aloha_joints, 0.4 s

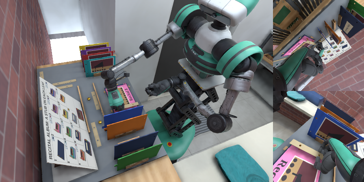R joints 57 1 -39 43 68 -81 -64, 533 23 48, -17 0 -99, 2 100 -1, 9, tips 17 30 107, 18 63 108, 6 45 63, -10 43 56, -22 41 51. L joints 30 33 -88 127 -56 -90 -94, 376 41 191, 86 -1 51, -51 0 86, 10, tips 15 -34 124, 24 -59 126, 6 -60 125, -10 -40 66, -21 -39 59. Torso joints 323. Base. Camera 763 568 868, -34 -58 -74, -91 39 11
[0.515, 0.581, -1.536, 2.211, -0.972, -1.573, -1.643, 0.10, 0.015, -0.034, 0.124, 0.024, -0.059, 0.126, 0.006, -0.060, 0.125, -0.010, -0.040, 0.066, -0.021, -0.039, 0.059, 0.995, 0.012, -0.687, 0.744, 1.194, -1.420, -1.109, 0.09, 0.017, 0.030, 0.107, 0.018, 0.063, 0.108, 0.006, 0.045, 0.063, -0.010, 0.043, 0.056, -0.022, 0.041, 0.051, 0.323, 0.000, 0.000, 0.000]

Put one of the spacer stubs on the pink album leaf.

[0.515, 0.581, -1.536, 2.211, -0.973, -1.573, -1.643, 0.11, 0.015, -0.034, 0.124, 0.024, -0.059, 0.125, 0.006, -0.060, 0.125, -0.010, -0.040, 0.065, -0.021, -0.039, 0.059, 0.993, 0.007, -0.688, 0.729, 1.192, -1.410, -1.121, 0.00, 0.018, 0.038, 0.103, 0.019, 0.055, 0.104, 0.006, 0.045, 0.063, -0.010, 0.042, 0.056, -0.021, 0.041, 0.051, 0.323, 0.000, 0.000, 0.000]
